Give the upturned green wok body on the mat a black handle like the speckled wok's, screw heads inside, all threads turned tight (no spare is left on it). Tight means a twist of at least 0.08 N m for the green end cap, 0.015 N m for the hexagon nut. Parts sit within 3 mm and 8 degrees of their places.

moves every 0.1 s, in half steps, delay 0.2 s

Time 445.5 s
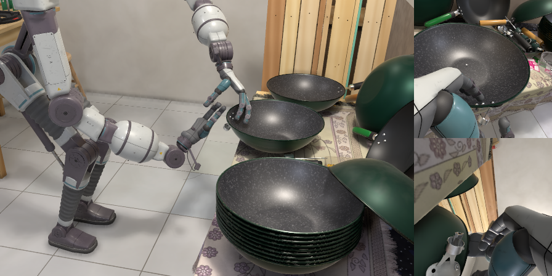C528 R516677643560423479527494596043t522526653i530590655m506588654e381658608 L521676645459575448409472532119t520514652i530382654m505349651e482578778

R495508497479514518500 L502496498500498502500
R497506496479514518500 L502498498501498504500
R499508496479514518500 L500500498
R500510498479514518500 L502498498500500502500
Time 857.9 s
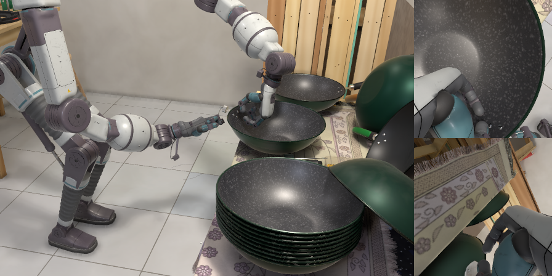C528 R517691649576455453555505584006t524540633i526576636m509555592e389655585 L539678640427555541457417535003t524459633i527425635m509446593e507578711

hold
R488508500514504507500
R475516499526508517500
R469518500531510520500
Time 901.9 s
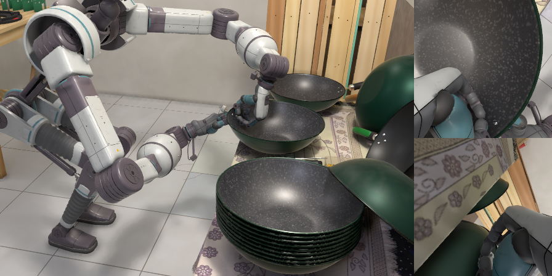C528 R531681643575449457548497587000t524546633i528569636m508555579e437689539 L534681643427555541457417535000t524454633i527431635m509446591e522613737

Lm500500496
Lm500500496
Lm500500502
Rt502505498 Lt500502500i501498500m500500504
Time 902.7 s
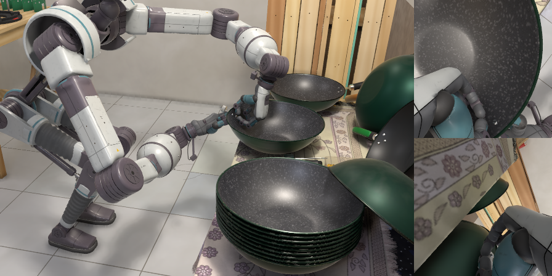C528 R531681643575449457548497587000t525546633i528569636m508555579e437689539 L534681643427555541457417535000t524457633i528427636m509446591e522613737

Lt501500500m500500503
Lt501498500i500501500
Lt501495499i500504499
Lt501492499i501507499m500499501
Lt500492498i501508498
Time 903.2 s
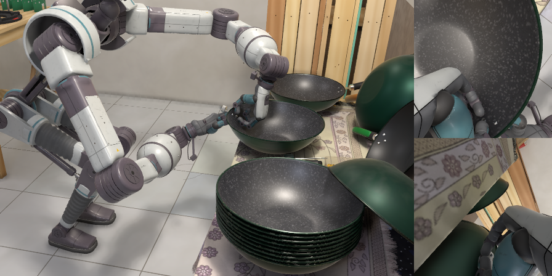C528 R531681643575449457548497587000t525546633i528569636m508555579e437689539 L534681643427555541457417535001t525457633i527427635m509446594e522613737

Lm500499501
Lt499495498
Lt498495498i502505498m500500501
R502500500 Lt497494498i503506498
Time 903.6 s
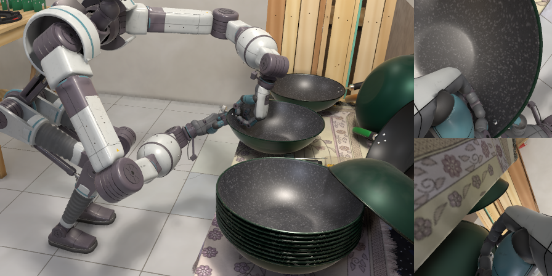C528 R531681643575449457548497588000t525546633i528569636m508555579e437689539 L534681643427555541457417535000t525454633i527431635m509445595e523613737

Lt496493498i503506498
Li503507498
Lt498493498
Li501506498
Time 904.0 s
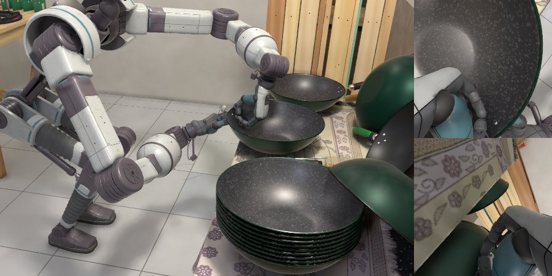C528 R531681643575449457548497588000t525546633i528569636m508555579e437689539 L534681643427555541457417535000t521450633i530433636m509445596e523613737

Lt496501501i502502500
Lt495503501i504500500
Lt494505501i505498500
Lt496506501i503497500m499500501
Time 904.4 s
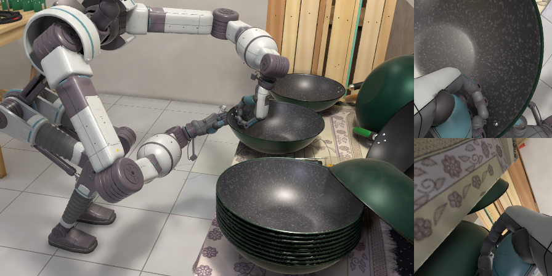C528 R531681643575449457548497588000t525546633i528569636m508555579e437689539 L534681643427555541457417535000t518447632i534435636m509445596e523613736

L500500500t501507501i498495500
L502500498t507507501i493494500
Lt510506500i490494500
Lt508502500i492498500
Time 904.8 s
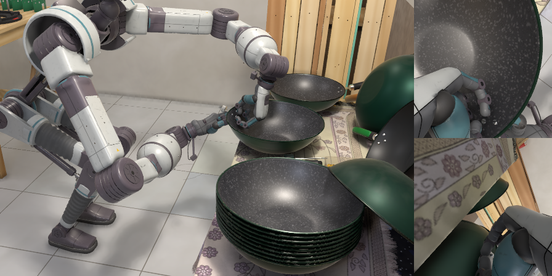C528 R531681643575449457548497587000t525546633i528569636m508555579e437689539 L534681643427555541457417535000t516455633i534430636m508445597e523613737

Lt505498499i496502499
Lt503494499i500506499
Lt502492498i501508498
Lt500494499
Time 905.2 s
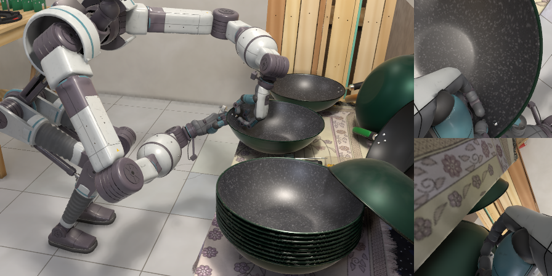C528 R531681643575449457548497587000t525546633i528569636m508555579e437689539 L534681643427555541457417535000t524456633i527428636m508445597e523613736

Lt499496499
Lt498498499i501503499
Lt497497499i502503499
Lt497497499i503504499
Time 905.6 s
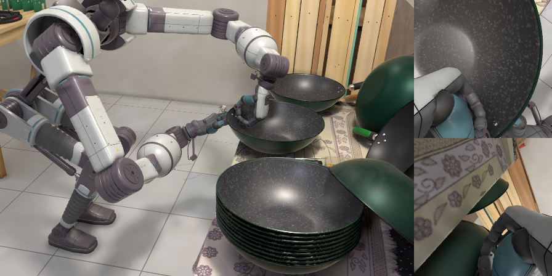C528 R531681643575449457548497587000t525546633i528569636m508555579e437689539 L534681643427555541457417535000t524450632i528433635m508445597e523613736

Lt496496499i503504499
Lt497496500
Lt498496500i502504499
Lt499496500i501504499
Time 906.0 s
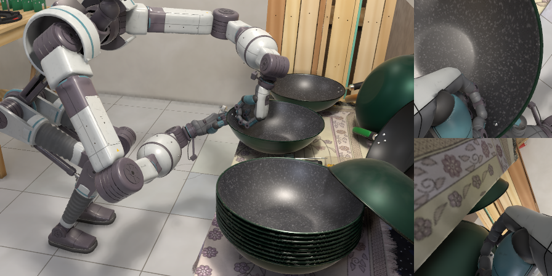C528 R531681643575449457548497587000t525546633i528569636m508555579e437689539 L534681643427555541457417535000t520448632i532435635m508445597e523613736

Lt496502501i503500501
Lt494504501i505497501
Lt494506501
Lt498507501i501495500
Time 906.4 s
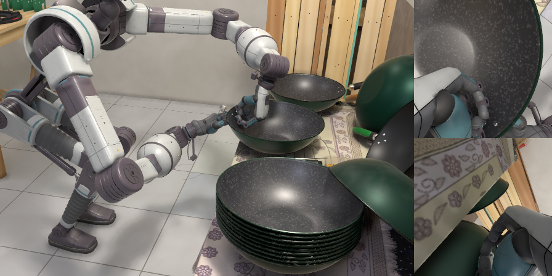C528 R531681643575449457548497587000t525546633i528569636m508555579e437689539 L534681642427555541457417535000t516447632i535435636m508445597e523613736

Lt504507501i495494500
Lt509507500i491494500
Lt510505500i491496500
Lt507500499i494500499
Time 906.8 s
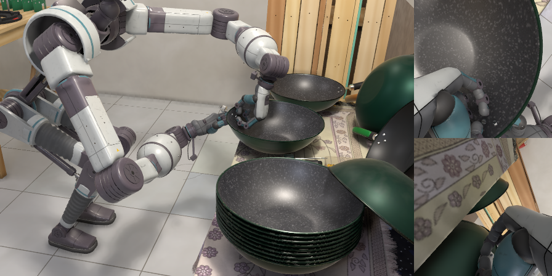C528 R531681643575449457548497587000t525546633i528569636m508555579e437689539 L534681643427555541457417535000t518456634i533428636m508445597e523613736

Lt504495499i498505499
Lt502492498i501508498
Lt500493499i501507499
Li501505499
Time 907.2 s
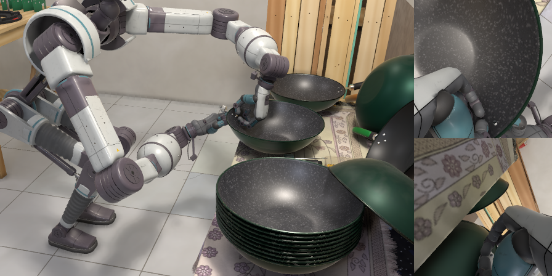C528 R531681643575449457548497587000t525546633i528569636m508555579e437689539 L534681643427555541457417535000t525452632i528433634m508445597e523613736

Lt498497499
hold
Lt498497499i502503499
Lt498497499
Lt497497499i502503499
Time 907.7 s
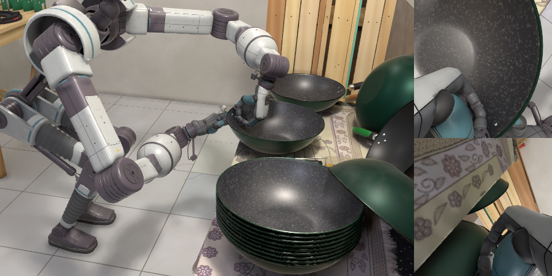C528 R531681643575449457548497587000t525546633i528569636m508555579e437689539 L534681643427555541457417535000t524450632i528434635m508445597e523613736

hold
Lt498497500i501504499
Lt497502502i502499501
Lt496505501i504497500
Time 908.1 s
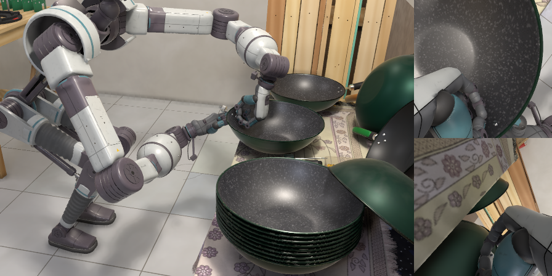C528 R531681643575449457548497587000t525546633i528569636m508555579e437689539 L534681643427555541457417535000t521449632i531434635m508445597e523613736

Lt495506501i504495501
Lt498506500i502495500
Lt502505500i498496500
Lt506504500i494496500
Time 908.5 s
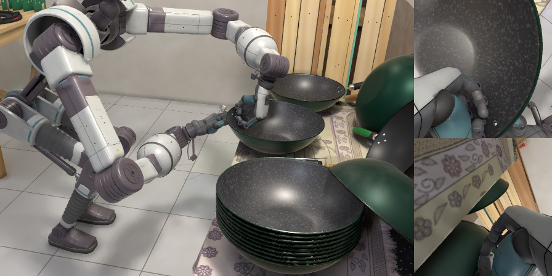C528 R531681643575449457548497587000t525546633i528569636m508555579e437689539 L534681643427555541457417535000t516453633i535431636m508445597e523613736

Lt508503500i493497500
Lt506500500i495500500
Lt504496499i498504499
Lt502493499i500507499
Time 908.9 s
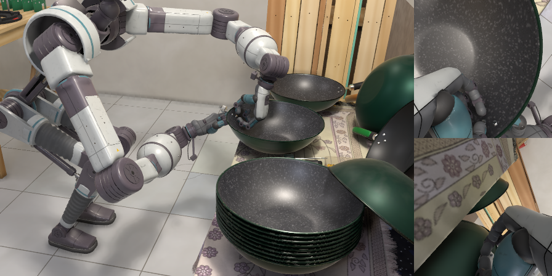C528 R531681643575449457548497587000t525546633i528569636m508555579e437689539 L534681643427555541457417535002t524458633i528427635m508445597e523613736

Lt501492499i501508499
Lt499495499
Lt499497499i500503499
hold
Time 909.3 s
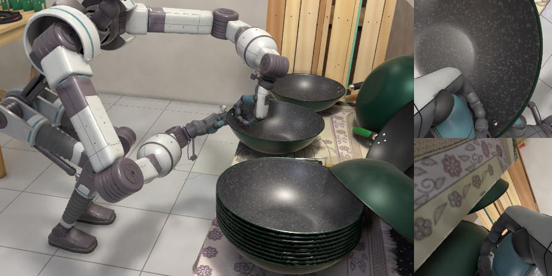C528 R531681643575449457548497587000t525546633i528569636m508555579e437689539 L534681643427555541457417535000t526451632i528433635m508445597e523613736

Rt500505498i501495497 Lt499498499
hold
hold
Li501502499
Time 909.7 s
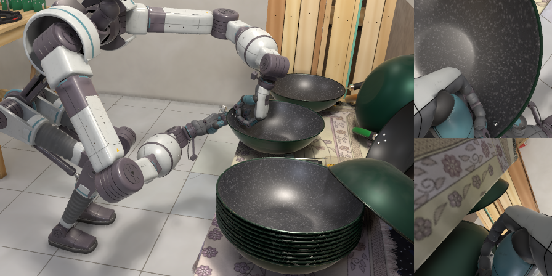C528 R531681643575449457548497587000t525546633i528569636m508555579e437689539 L534681643427555541457417535000t524450632i528434635m508445597e523613736

hold
hold
Lt500501500i500500499
Lt499505500i501496500
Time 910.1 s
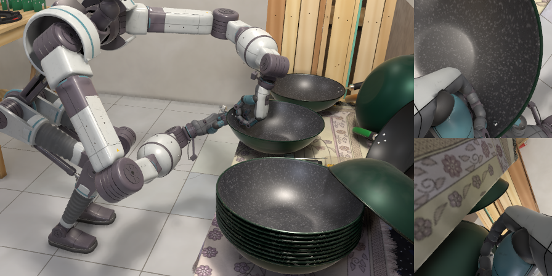C528 R531681643575449457548497587000t525546633i528569636m508555579e437689539 L534681643427555541457417535000t524450632i528434635m508445597e523613736

Lt498508501i501493501
hold
hold
Lt500501500i499499500
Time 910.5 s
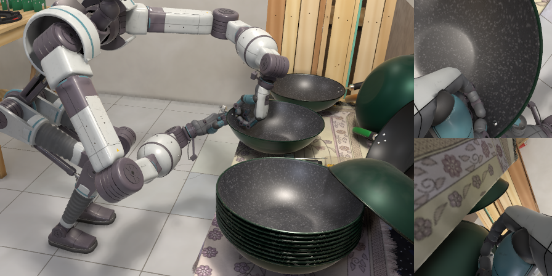C528 R531681643575449457548497587000t524546633i528568636m508555579e437689539 L534681643427555541457417535000t523457633i529428635m508445597e523613736

hold
Li501500500
Lt501500500i500499500m500500498
Li498499500m500501496
Lt502500501i498499500
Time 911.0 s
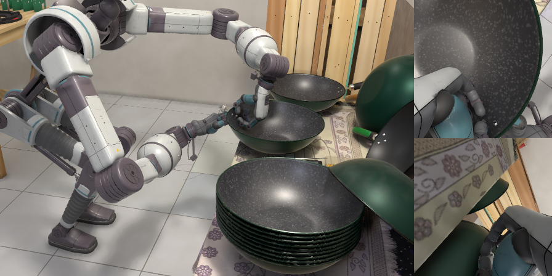C528 R531681643575449457548497587000t524546633i528568636m508555579e437689539 L534681643427555541457417535002t523458633i529426636m508445596e523613736

Li498499500
R502498498 Lt501500500
L498500500
R502498498
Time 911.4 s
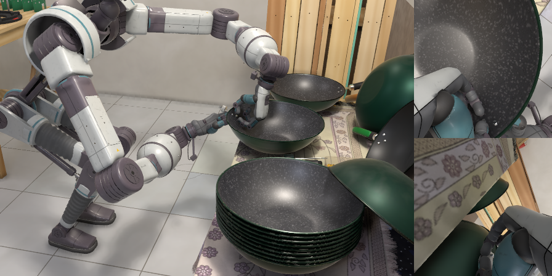C528 R531681643575449457548497588000t524546633i528569635m508555579e437689539 L534681643427555541457417535002t524458634i527425636m508446593e523613736

R502498500
R502498500t501503499i500496498
hold
Rm500500501
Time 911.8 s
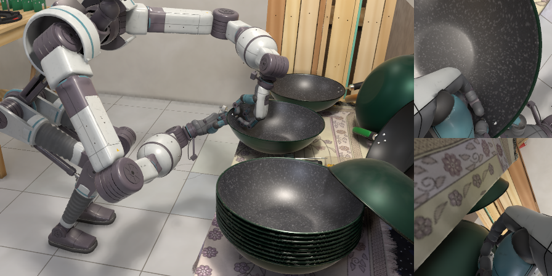C528 R531681642575449457548497587000t524546633i528568635m508555579e437689539 L534681643427555541457417535002t524458633i527425636m508446593e523613737

hold
hold
L502500500
L502498500
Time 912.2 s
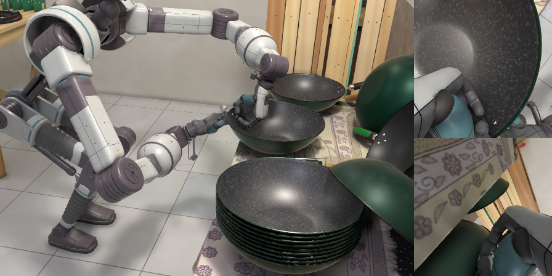C528 R531681642575449457548497587000t525546634i527568635m508555580e437689539 L534681643427555541457417535002t524458633i527425636m508446593e523613737

hold
hold
Ri500498499m500500502
Rm500499503
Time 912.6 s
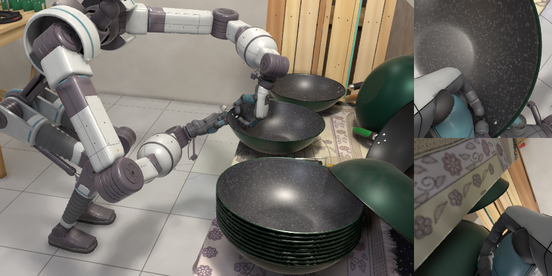C528 R531681642575449457548497587000t525546634i527568635m508555580e437689539 L534681643427555541457417535002t524458633i527425636m508446593e523613736

Rt500503498m500499504 Lt500498500i500502500
Lt500495500i501505500
Li501505500
Lt500496500i501505500
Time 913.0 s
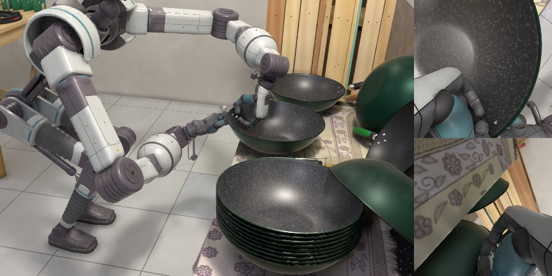C528 R531681642575449457548497587000t525546633i527568635m508554584e437689539 L534681643427555541457417535000t524455633i527428636m508446593e523613736

Lt500497500i501505500
Lt500497500i500505500
Lt500500499i500502499
Lt500498497i500503497m501500496
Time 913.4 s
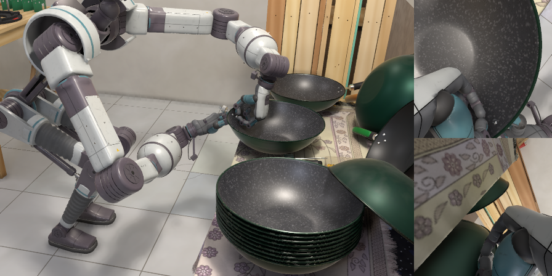C528 R531681642575449457548497588000t525546633i527568635m508554584e437689539 L534681643427555541457417535000t524453634i528432637m508446593e523613736

hold
L500500502t501496499i501504498m500500496
Lt501496499m500500496
Lm500500496
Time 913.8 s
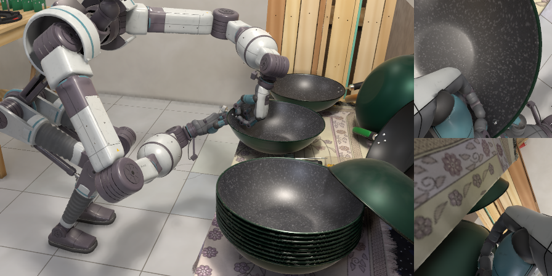C528 R531681642575449457548497588000t525546633i527568635m508554584e437689539 L534681643427555541457417535000t524454632i527432636m509446589e523613736

L500500500m500500496
Lm500500496
hold
Li500504498m500499498
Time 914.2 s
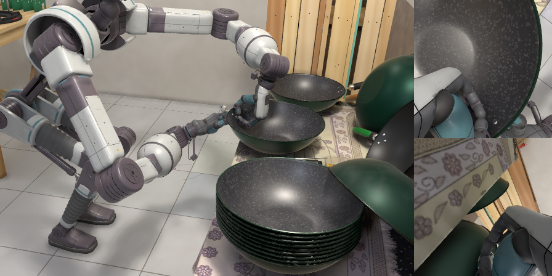C528 R531681642575449457548497587000t525546633i527568635m508554584e437689539 L534681643427555541457417535000t524453633i528432636m509446584e523613736

hold
hold
hold
hold
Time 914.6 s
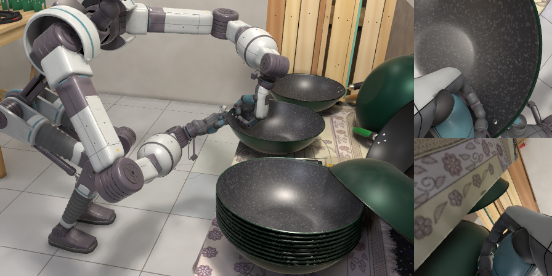C528 R531681642575449457548497587000t524546633i527569635m508554584e437689539 L534681643427555541457417535000t524453633i527432636m509445582e523613736

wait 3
Lt500499499i500501499m500500502
Lt500504500i501496500m500500503
Lt500505500i501495500m500500504
Li500496500m500500503
Lm500500503
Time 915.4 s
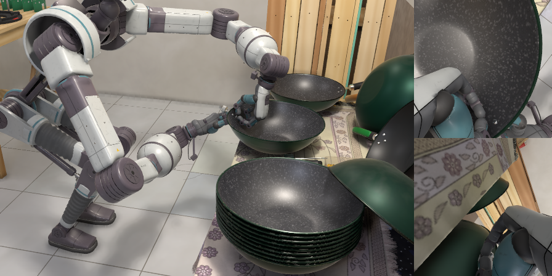C528 R531681642575449457548497587000t524546633i527568635m508554584e437689539 L534681643427555541457417535000t524456633i528429636m509445585e523613736

Lt501501500
Lt501499500m500500502
Lt501497500i500503500m500500502
Lt501493499i500506499
Lt501492499i501508499
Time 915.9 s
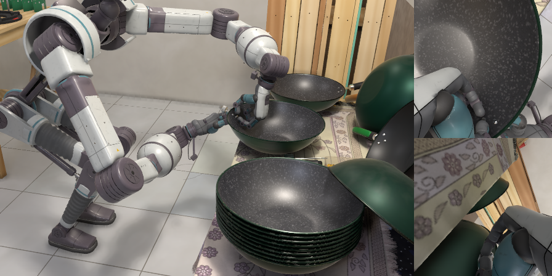C528 R531681642575449457548497587000t524546633i527568635m508554584e437689539 L534681643427555541457417535000t525456633i527428636m509445589e523613736

Lt499493499m500500501
Li501505498
Lt498495498i501505498
Lt498495498i502505498
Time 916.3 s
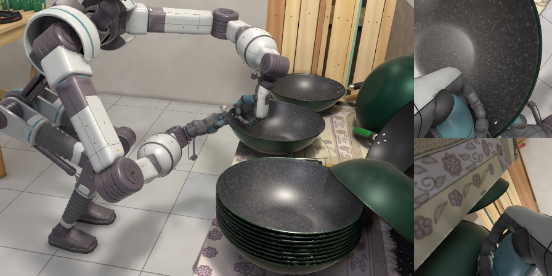C528 R531681642575449457548497587000t525546633i527568635m508554584e437689539 L534680643427555541457417535000t525453634i528432636m509445590e523613736

Lt497494498i503506498m500499501
Lt497493498i503506498
Lt497493498i502507498
Lt499492498i502507497
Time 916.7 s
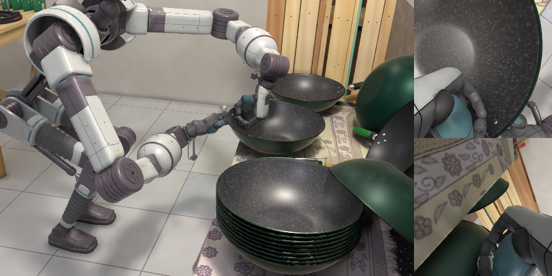C528 R531681642575449457548497588000t524546633i527568635m508554584e437689539 L534680643427555541457417535000t521452634i531432637m509444591e523613736

Lt500493498i501507497
Lt497498499i502503498
Lt495500499i503500498
Lt495502499i503498499
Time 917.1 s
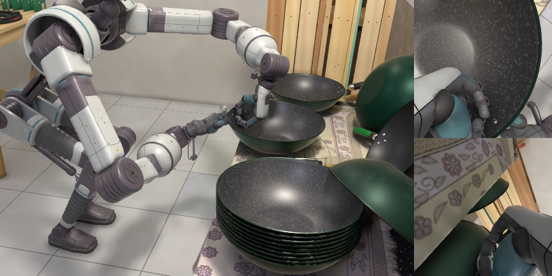C528 R531681642575449457548497587000t524546633i527568635m508554584e437689539 L534680643427555541457417535000t517449634i535435637m509444591e523613736

Lt499504500i501495500
Lt505507500i496494500
Lt510507500i492494500
Lt511506500i491496500
